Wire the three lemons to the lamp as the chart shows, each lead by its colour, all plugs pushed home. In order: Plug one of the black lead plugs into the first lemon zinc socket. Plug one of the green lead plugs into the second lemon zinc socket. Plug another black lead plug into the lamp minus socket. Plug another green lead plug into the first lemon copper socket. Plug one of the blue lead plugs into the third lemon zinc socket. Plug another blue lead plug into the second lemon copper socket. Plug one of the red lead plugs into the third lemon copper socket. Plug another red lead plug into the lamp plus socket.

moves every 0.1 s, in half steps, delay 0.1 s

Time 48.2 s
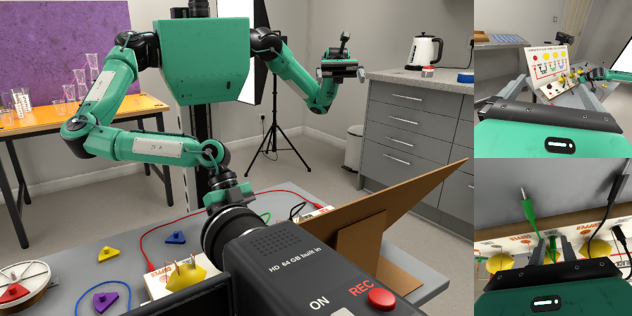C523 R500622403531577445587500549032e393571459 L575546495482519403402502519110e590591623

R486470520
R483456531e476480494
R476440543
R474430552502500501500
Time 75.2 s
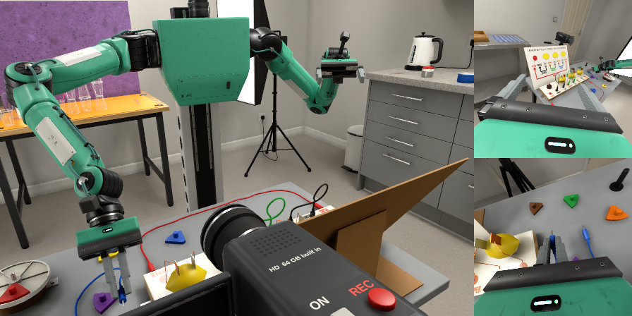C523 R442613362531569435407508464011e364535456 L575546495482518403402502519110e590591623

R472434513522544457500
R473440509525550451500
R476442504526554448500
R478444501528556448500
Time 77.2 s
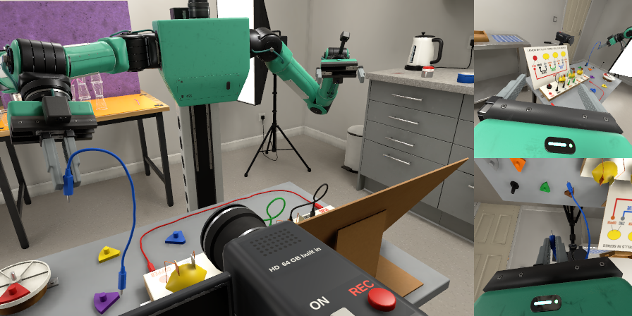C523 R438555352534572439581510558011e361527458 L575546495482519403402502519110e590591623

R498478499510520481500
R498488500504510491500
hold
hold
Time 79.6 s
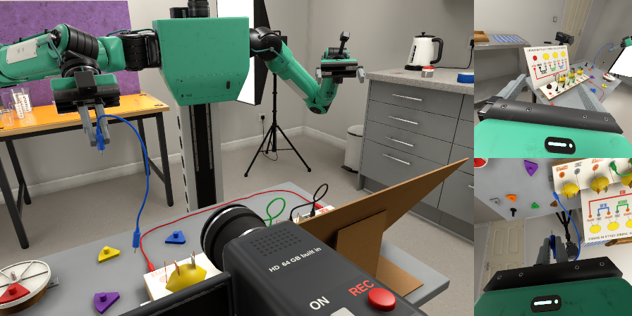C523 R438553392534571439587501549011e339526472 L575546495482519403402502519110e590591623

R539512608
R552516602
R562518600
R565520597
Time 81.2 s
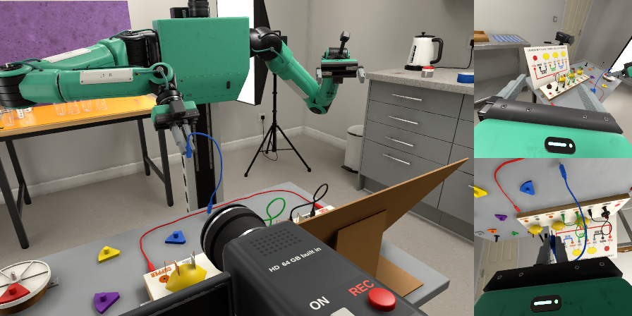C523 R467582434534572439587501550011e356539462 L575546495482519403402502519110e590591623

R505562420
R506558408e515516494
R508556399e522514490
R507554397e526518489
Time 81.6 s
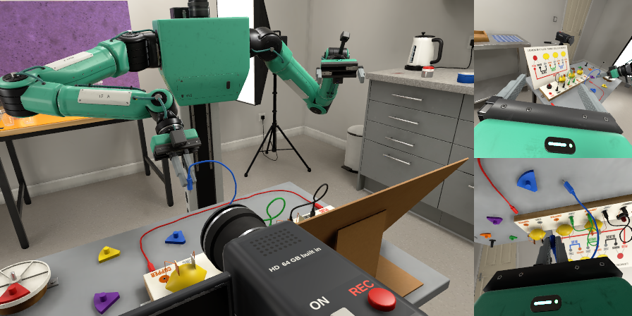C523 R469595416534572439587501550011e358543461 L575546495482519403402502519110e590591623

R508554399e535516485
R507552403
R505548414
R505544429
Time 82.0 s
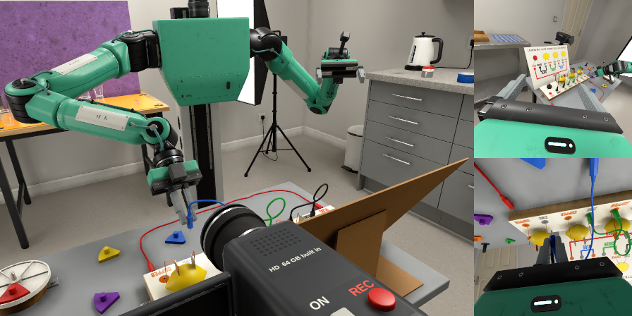C523 R471607396534572439587501550011e366547458 L575546495482519403402502519110e590591623

R503536448
R503526464
R501516479
R499508488
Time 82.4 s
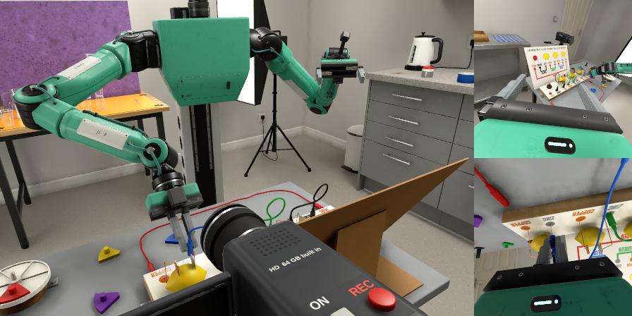C523 R472614387534572439587501550011e370550457 L575546495482519403402502519110e590591623

hold
R500500500
hold
hold
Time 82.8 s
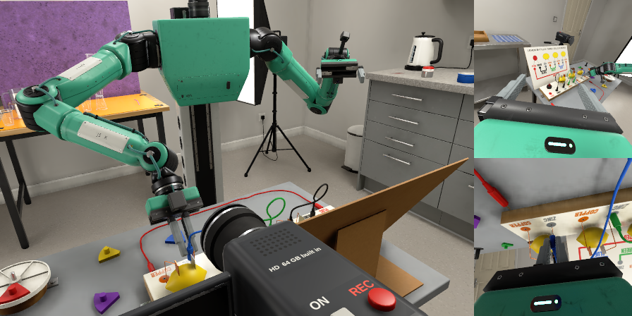C523 R472615386534572439587501550011e371551457 L575546495482519403402502519110e590591623

hold
hold
hold
hold
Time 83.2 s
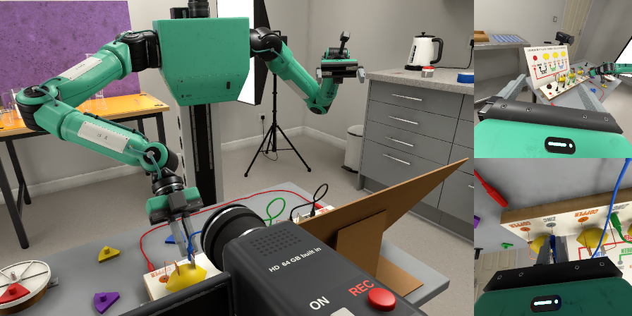C523 R472615386534572439587501550011e371551457 L575546495482519403402502519110e590591623

hold
hold
hold
hold
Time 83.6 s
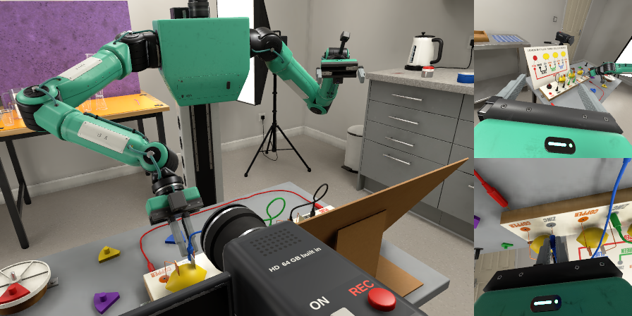C523 R472615386534572439587501550011e371551457 L575546495482519403402502519110e590591623

hold
hold
hold
hold
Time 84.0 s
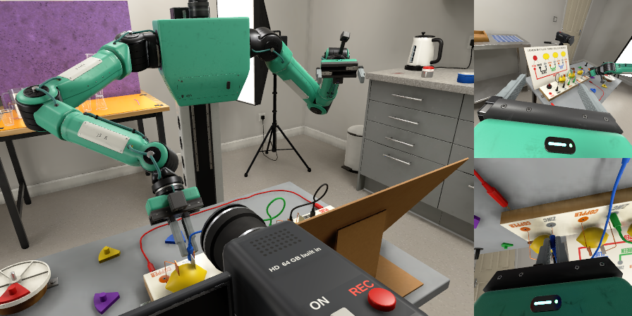C523 R472615386534572439587501550011e371551457 L575546495482519403402502519110e590591623

hold
R499500502502500500500
R497504503501500498500
R497506505501500498500
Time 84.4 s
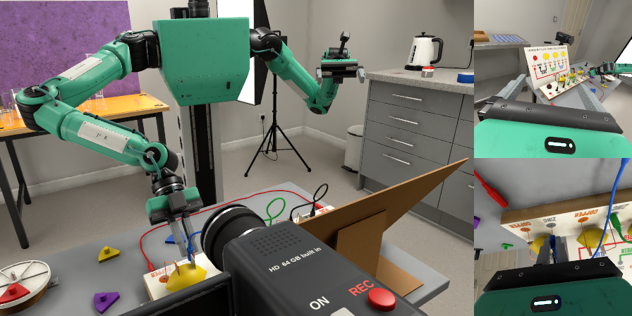C523 R471615386535572440587500550011e371551457 L575546495482519403402502519110e590591623

R497508505501500498500
R499508502
R498510500
R500510500
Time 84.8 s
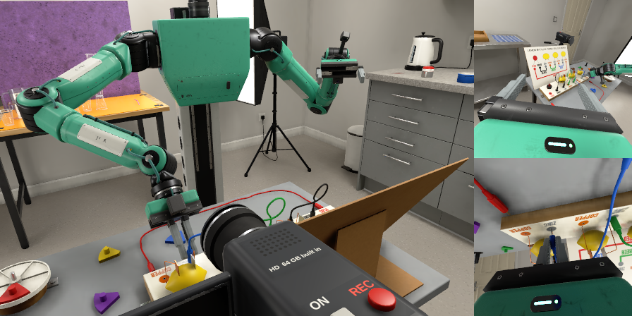C523 R471617387535572440587499550011e370552457 L575546495482519403402502519110e590591623

R500508502
R499510502
R498512500e506502499
R498514500e508502498
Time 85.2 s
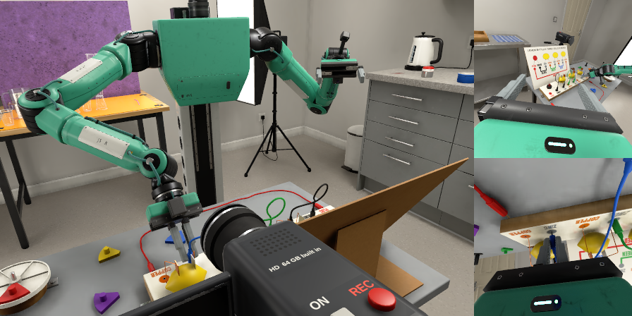C523 R471619387536572440587499550011e371553458 L575546495482518403402502519110e590591623

R498516500e508504498
R498516500
R498518500
R498522500
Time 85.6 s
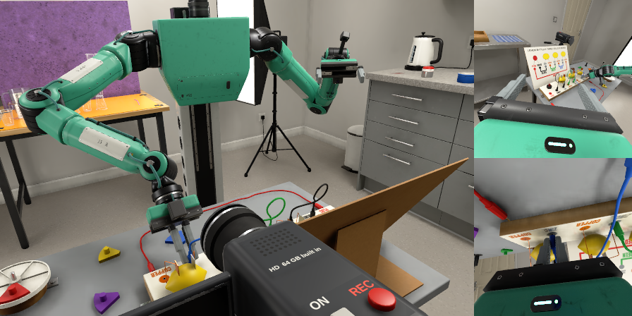C523 R471620387536571440587499550011e371553458 L575546496482518403402502519110e590591623

R498524500
R498520500
hold
R498520500
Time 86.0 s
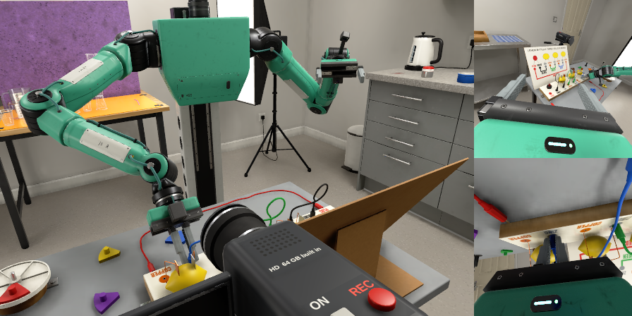C523 R471621387536571439587499550011e371554458 L575546496482518403402502519110e590591623

hold
hold
hold
hold
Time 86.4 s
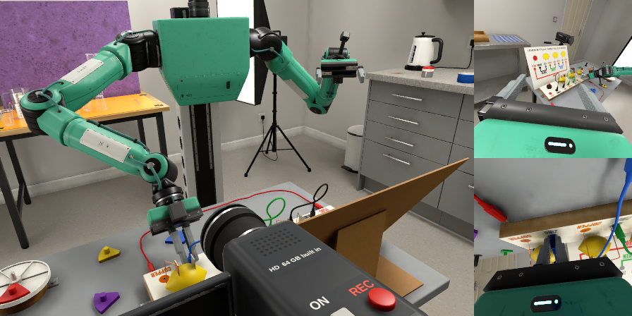C523 R471621387536571439587499550011e371554458 L575546496482518403402502519110e590591623

hold
R498518500
R499510502
R499504502502500501521
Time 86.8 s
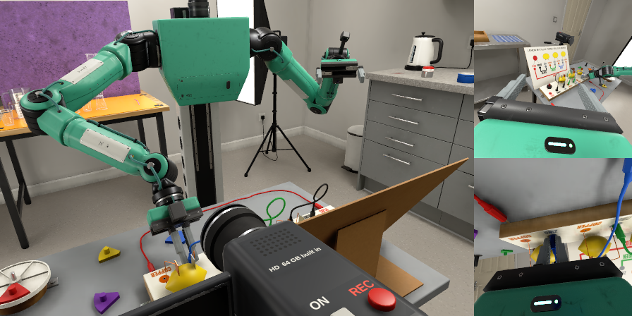C523 R471621387536571439587499550011e371554458 L575546495482518403402502519110e590591623

R499502502
hold
hold
hold
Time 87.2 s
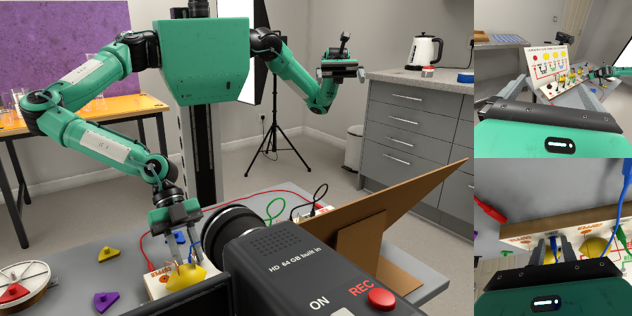C523 R471622387535572440587499550032e371554458 L575546495482519403402502519110e590591623

hold
hold
hold
hold
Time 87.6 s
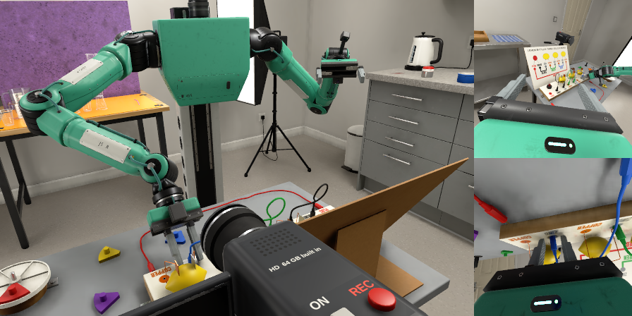C523 R471622387535572440587499550032e371554458 L575546495482519403402502519110e590591623

hold
hold
hold
hold
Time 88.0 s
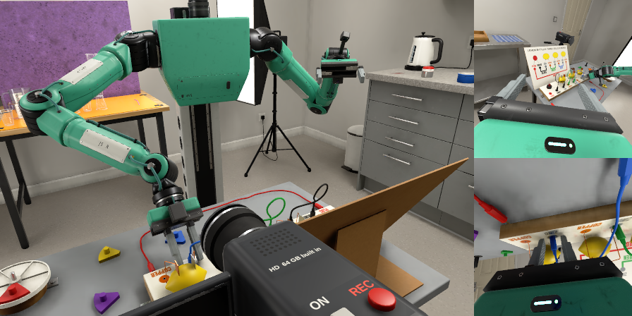C523 R471622387535572440587499550032e371554458 L575546495482519403402502519110e590591623

hold
hold
hold
hold
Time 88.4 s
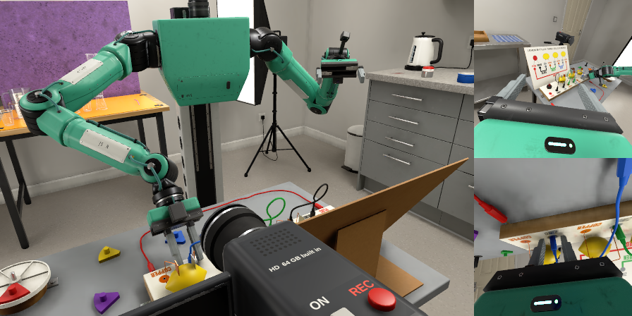C523 R471622387535572440587499550032e371554458 L575546495482519403402502519110e590591623

hold
hold
hold
hold
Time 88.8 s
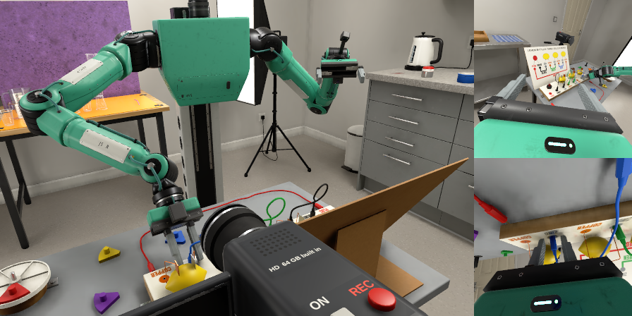C523 R471622387535572440587499550032e371554458 L575546495482519403402502519110e590591623

hold
hold
hold
hold
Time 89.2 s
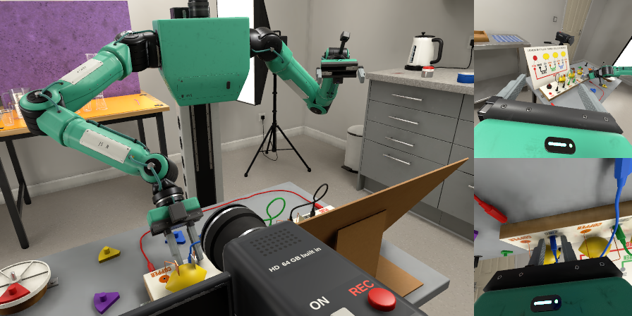C523 R471622387535572440587499550032e371554458 L575546495482519403402502519110e590591623

hold
hold
hold
hold
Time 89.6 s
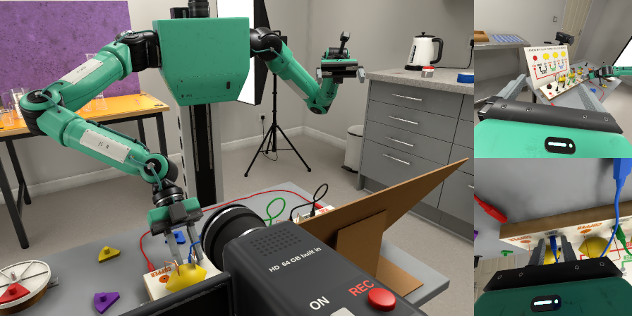C523 R471622387535572440587499550032e371554458 L575546495482519403402502519110e590591623

hold
hold
hold
hold
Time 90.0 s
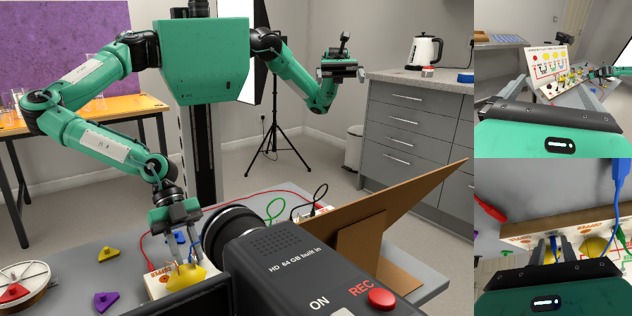C523 R471622387535572440587499550032e371554458 L575546495482519403402502519110e590591623

hold
hold
hold
hold
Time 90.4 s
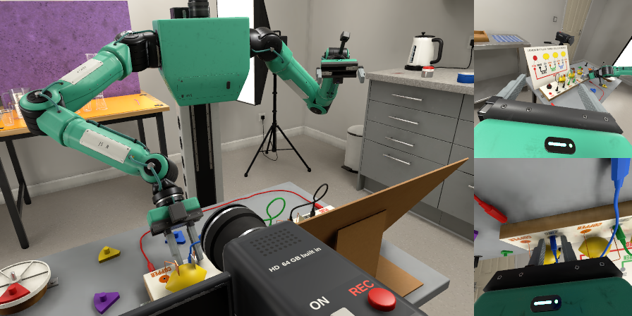C523 R471622387535572440587499550032e371554458 L575546495482519403402502519110e590591623

R497492505
R494486510
R489474521
R481464532
R472448544
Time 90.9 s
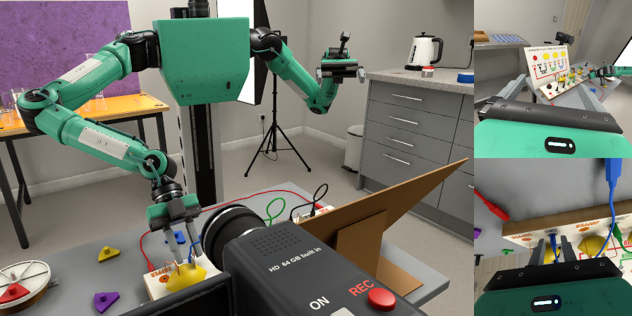C523 R470618390535572440587499550032e367552459 L575546495482519403402502519110e590591623

R470438553502500501500e453462512
R473438558507498504500
R484448558515496509500
R500470551527494516500
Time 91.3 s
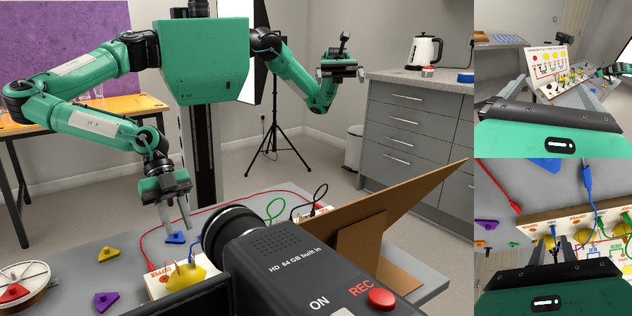C523 R464606400534574443586499550032e359544461 L575546495482518403402502519110e590591623

R517492543539492523500
R534514537549488533500
R543526532557484539500
R547530532560484543500
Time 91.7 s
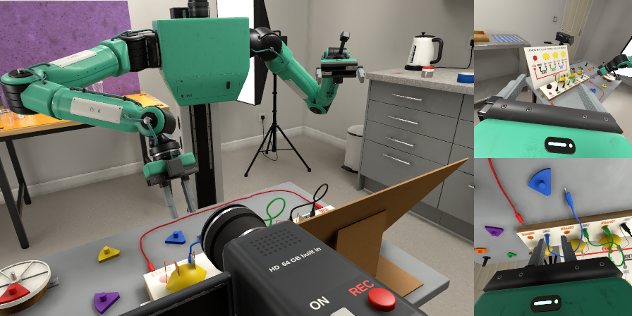C523 R468606409521593469583500556032e373539454 L575546495482519403402502519110e590591623

R545528532558484543500e645496462
R540522529551486541500e640500475
R533516523542488535500e627506487
R521512517529492524500
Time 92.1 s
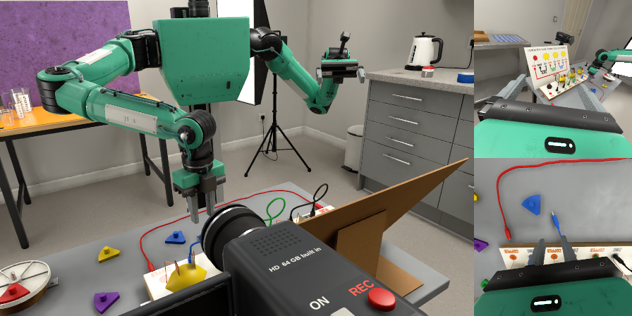C523 R477611415493599509576500565032e401539448 L575546495482519403402502519110e590591623

R513506511516496515500
R503500505508498508500
hold
hold
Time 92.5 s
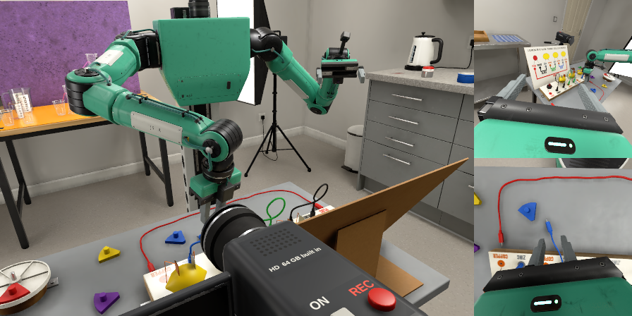C523 R480613416482596520574500567032e409540448 L575546495482519403402502519110e590591623

hold
hold
hold
R496498501
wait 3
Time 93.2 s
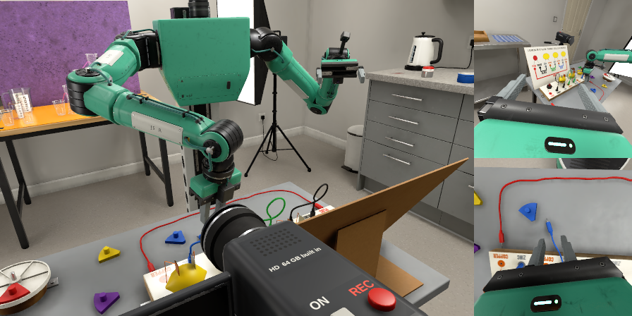C523 R480613416482596520574500567032e409540448 L575546495482519403402502519110e590591623

R495508503500496500500
R489520507500492500500
R482536509500486500500
R478548510500482500500
R476554512500484500500
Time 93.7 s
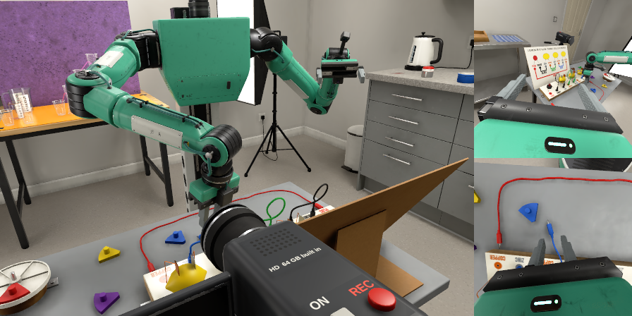C523 R478618417481596518569500572032e407543449 L575546495482519403402502519110e590591623

R481552513500486500500
R486540510e500512502
R489528507500496500500e502508501
R495512503
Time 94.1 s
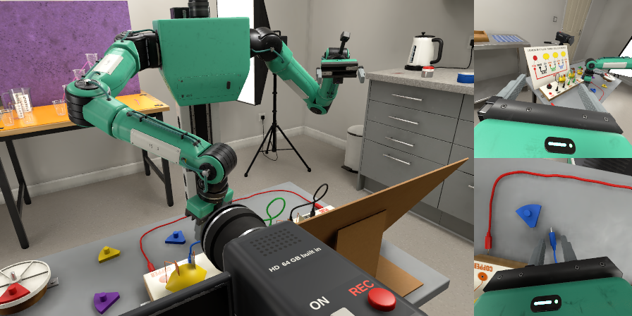C523 R474629419479596517563500578032e406547449 L575546495482519403402502519110e590591623

R497506503
hold
hold
hold
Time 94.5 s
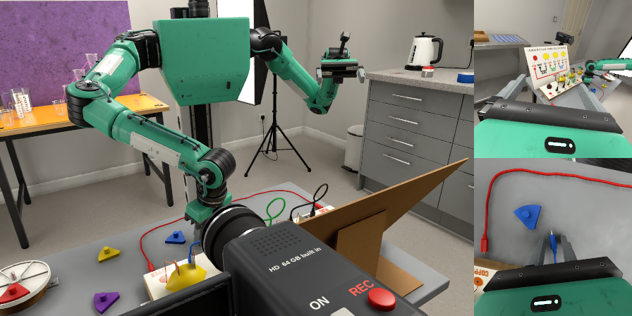C523 R474630420479596517562500578032e406547449 L575546495482519403402502519110e590591623

R499498502500500500468
hold
hold
hold
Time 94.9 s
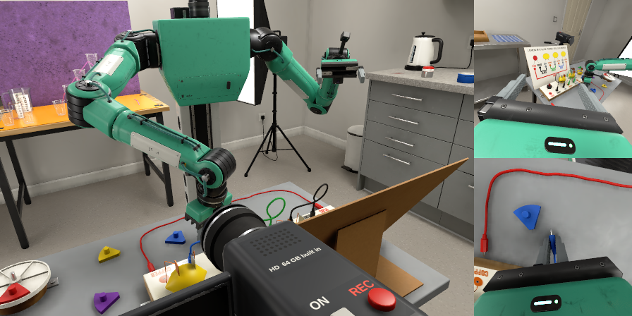C523 R474630420479596517562500578011e406547449 L575546495482519403402502519110e590591623

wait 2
R498490500
R500482498498500499500
R502470493494502491500
R507464488488506484500
R514460474477512473500
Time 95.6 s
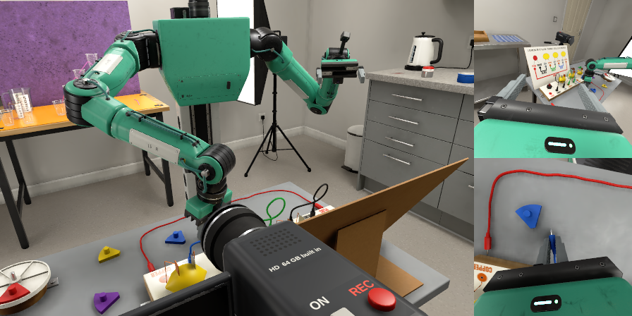C523 R475626419483598514563500577011e402545449 L575546495482518403402502519110e590591623

R522462464464516462500
R525466451453520452500
R526468446445524446500e421500514
R527466442439526445500e428512518
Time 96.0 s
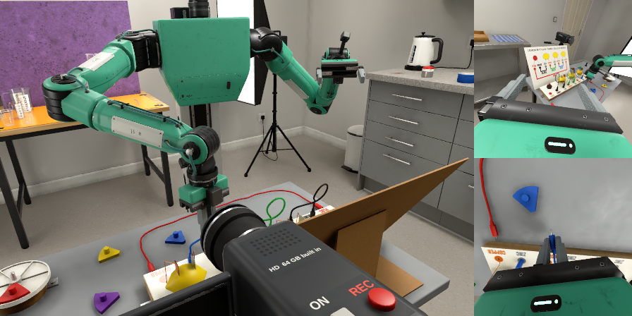C523 R479619410511599487573501569011e387543450 L575546495482518403402502519110e590591623

R525466444437524448500
R522472449439522455500
R520480456445518462500
R515492467458514471500
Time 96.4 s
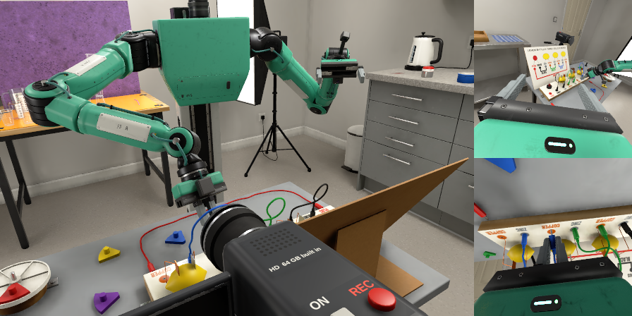C523 R485613399536575445584500555011e378551455 L575546495482519403402502519110e590591623

R509506477470510481500
R503512489483506490500
R501512496
hold
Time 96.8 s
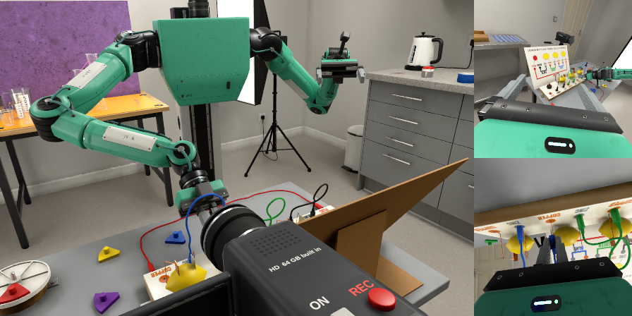C523 R487614394540559430587499550011e378559457 L575546495482519403402502519110e590591623

R498502500498500500500
hold
hold
hold
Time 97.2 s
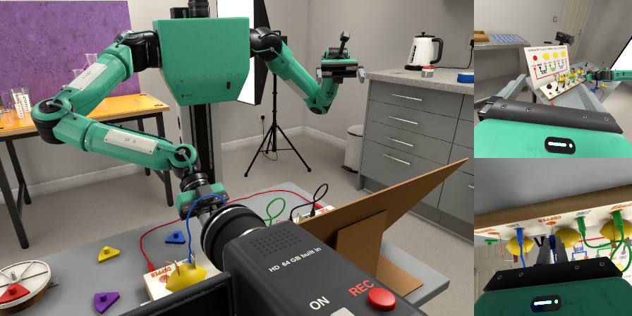C523 R487615394540559430587500550011e378560458 L575546495482519403402502519110e590591623

hold
R500502500
R502508501
R500510502
R499508502
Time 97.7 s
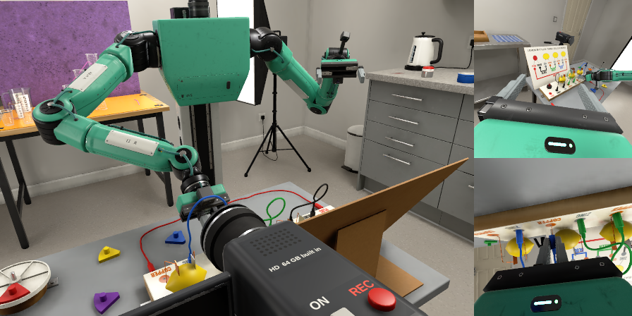C523 R487616394540559430587500550011e378561458 L575546495482519403402502519110e590591623

R499508502
R499510502
R498510500e506502499
R498510500e506500499
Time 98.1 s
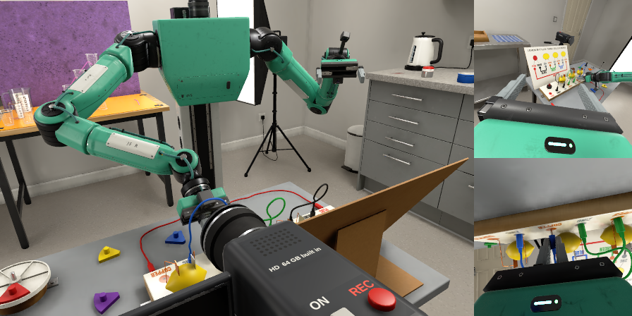C523 R487618394541558430587500550011e379562458 L575546495482519403402502519110e590591623

R498512500
R499514502
R498516500
R498514500
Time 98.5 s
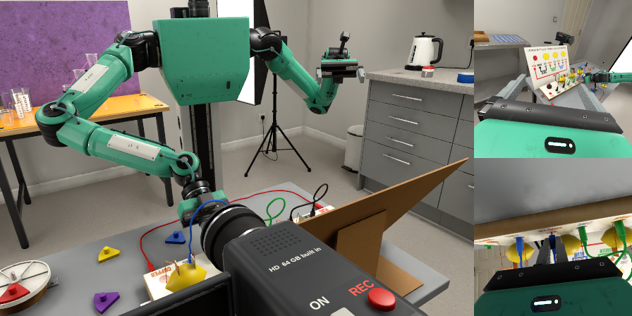C523 R487620394541558429587500550011e379562458 L575546495482518403402502519110e590591623

R498518500
R498520500
R498524500
R498520500
